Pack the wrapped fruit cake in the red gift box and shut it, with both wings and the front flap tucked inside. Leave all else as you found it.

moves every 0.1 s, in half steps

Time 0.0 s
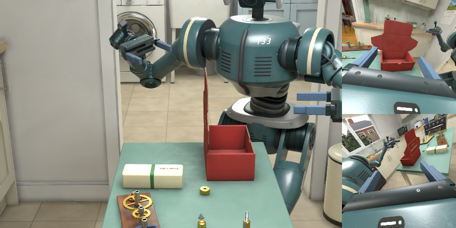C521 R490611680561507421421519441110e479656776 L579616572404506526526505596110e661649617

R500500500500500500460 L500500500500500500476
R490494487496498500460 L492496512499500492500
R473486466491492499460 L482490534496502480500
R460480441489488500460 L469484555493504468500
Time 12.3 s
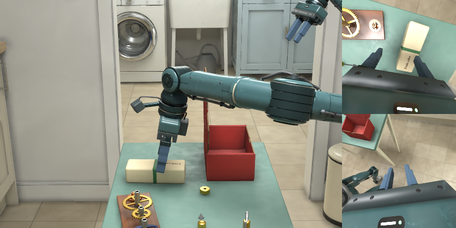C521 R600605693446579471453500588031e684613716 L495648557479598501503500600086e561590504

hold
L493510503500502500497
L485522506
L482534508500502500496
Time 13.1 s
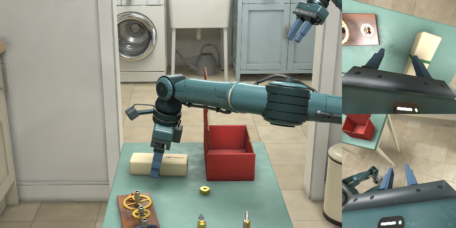C521 R601604693445579471453500588031e684613716 L491653559479598505506497600076e559593507

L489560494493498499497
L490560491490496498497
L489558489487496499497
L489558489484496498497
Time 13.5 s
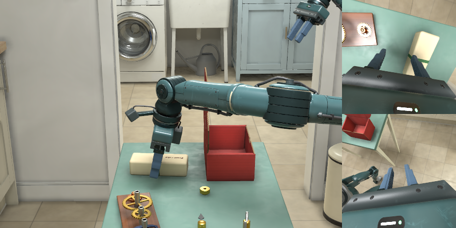C521 R601604693445578471453500588031e684613716 L491654560479597508507493600069e559594506

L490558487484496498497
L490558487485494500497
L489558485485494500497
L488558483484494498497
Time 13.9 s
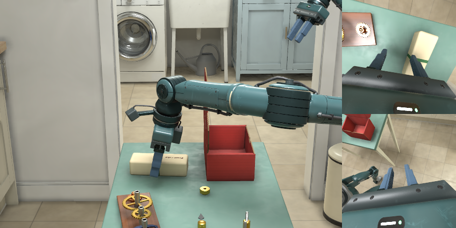C521 R601604693445578471453500588031e684613716 L491654561479597508507493600064e559594506

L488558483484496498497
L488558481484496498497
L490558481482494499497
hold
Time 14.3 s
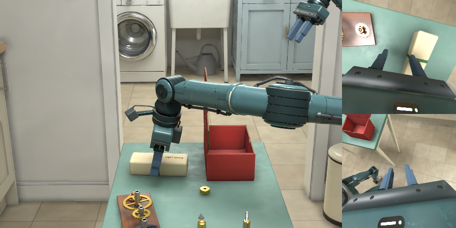C521 R601604693445578471453500588031e684613716 L491653561479597508507493600059e558594507

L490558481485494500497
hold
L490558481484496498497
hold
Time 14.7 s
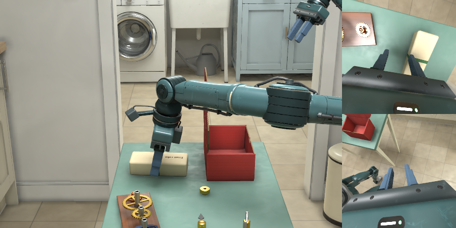C521 R601604693445578471453500588031e684613716 L491653560479597509507493599054e559594506

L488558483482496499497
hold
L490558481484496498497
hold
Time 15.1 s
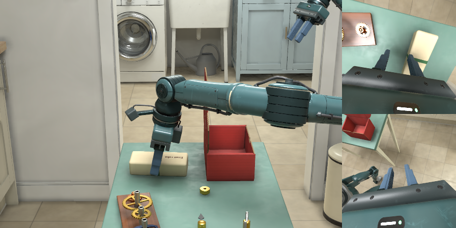C521 R601604693445578471453500588031e684613716 L491653561479597508507493600049e558594507

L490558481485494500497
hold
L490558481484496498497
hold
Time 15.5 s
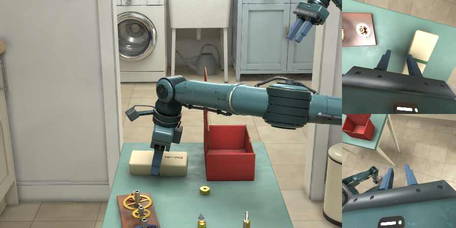C521 R601604693445578471453500588031e684613716 L491653560479597508507493600044e559594506

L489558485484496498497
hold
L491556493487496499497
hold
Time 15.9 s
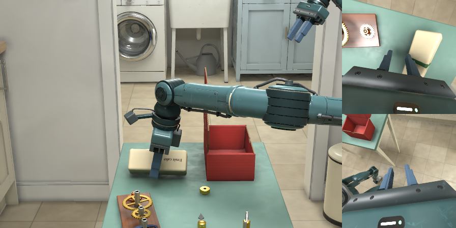C521 R601604693445579471453500588031e684613716 L490658558480598505506497600037e558595507

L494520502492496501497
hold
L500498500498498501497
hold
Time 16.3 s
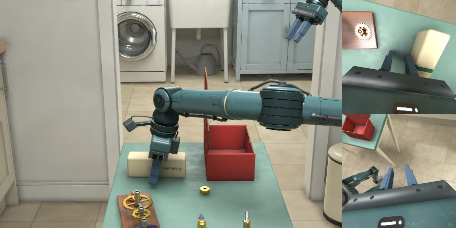C521 R600604693446579471453500588031e684613716 L490661558480598501505500600031e557595509

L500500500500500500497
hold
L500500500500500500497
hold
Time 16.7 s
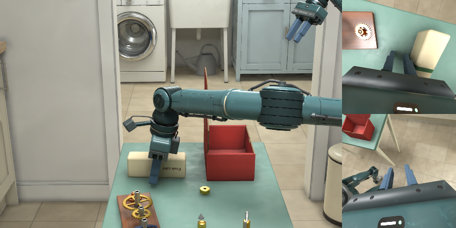C521 R600604693446579471453500588031e684613716 L490661558480598501505500600025e557595509

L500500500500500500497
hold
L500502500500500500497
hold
